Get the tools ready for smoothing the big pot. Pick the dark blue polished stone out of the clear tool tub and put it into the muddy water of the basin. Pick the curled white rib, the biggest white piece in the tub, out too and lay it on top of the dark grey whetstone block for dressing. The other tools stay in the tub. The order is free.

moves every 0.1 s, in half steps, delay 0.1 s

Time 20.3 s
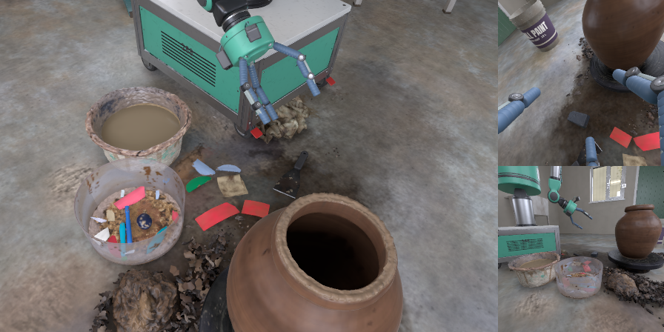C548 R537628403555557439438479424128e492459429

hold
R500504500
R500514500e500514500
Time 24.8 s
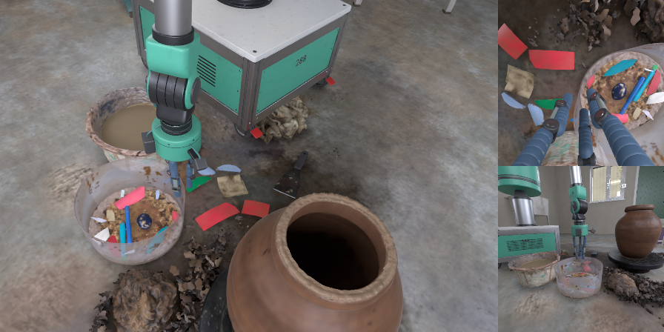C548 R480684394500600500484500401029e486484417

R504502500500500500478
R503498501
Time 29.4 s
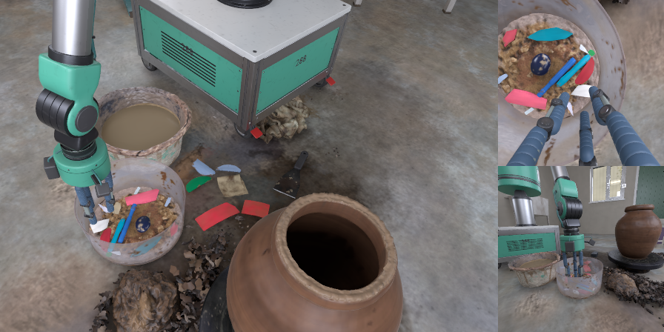C548 R433694379499600496485496401040e460505434

R499534498
hold
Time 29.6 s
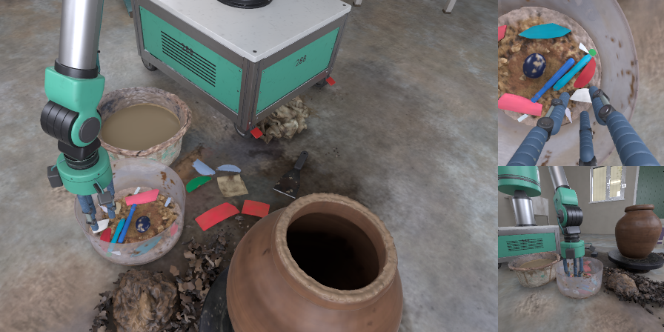C548 R433700378498600496485496401040e462514438

hold
hold
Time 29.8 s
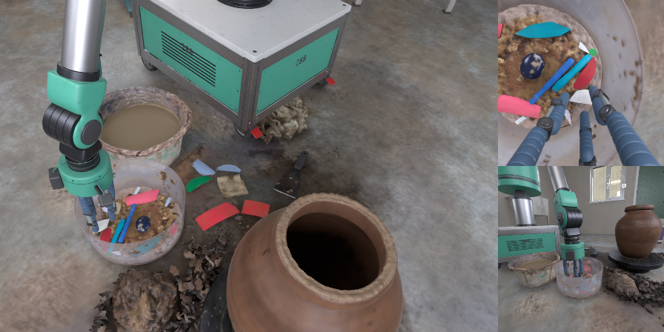C548 R433700378498600496485495401040e463516439

R502510499501500502500
R501518497502498504500
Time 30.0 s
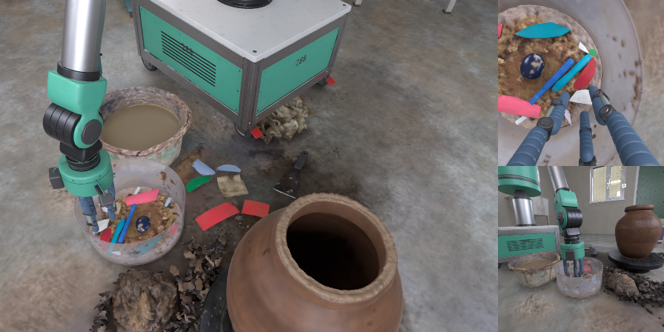C548 R433701378498600495485495401040e463516439

R502524499502498504500
R500520500
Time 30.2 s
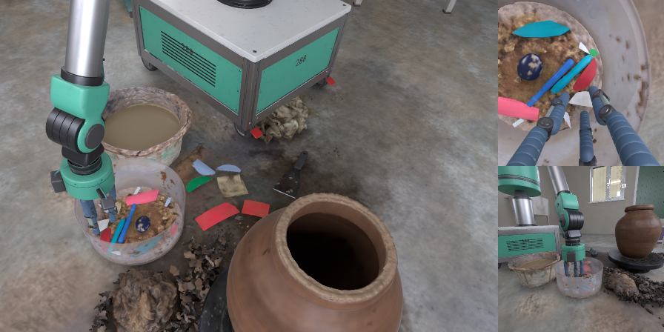C548 R433703378497600496486496401040e464519440

R501518502501500502500
R500512500
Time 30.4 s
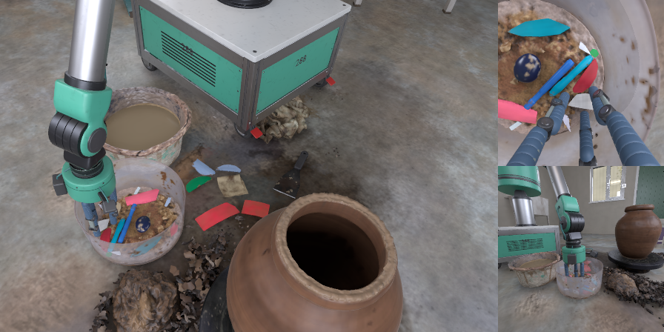C548 R433705378496600497486496401040e466523442

R500508500
R500506500
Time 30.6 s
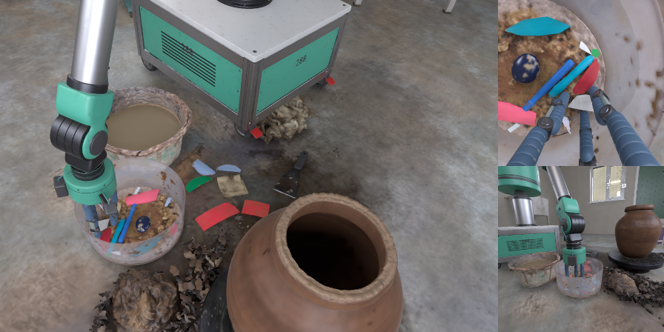C548 R433706378496600497486497401040e467526444

hold
hold
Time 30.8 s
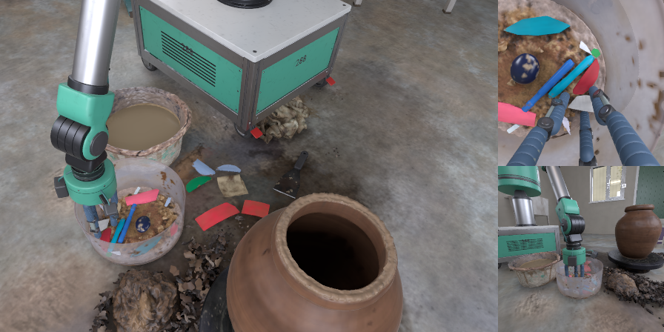C548 R433707378496600497486496401040e468527445

hold
R500500500498500501493
Re503506505
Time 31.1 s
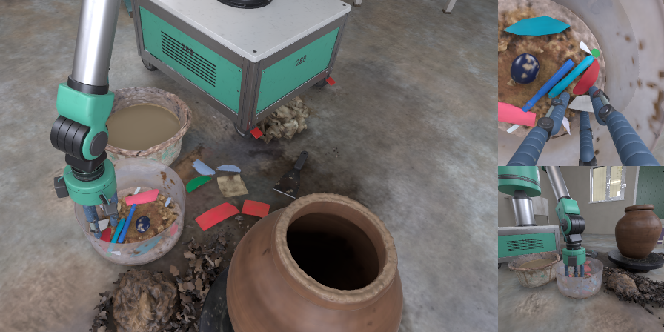C548 R433707378496600497486496401040e468527445

R497500499
hold
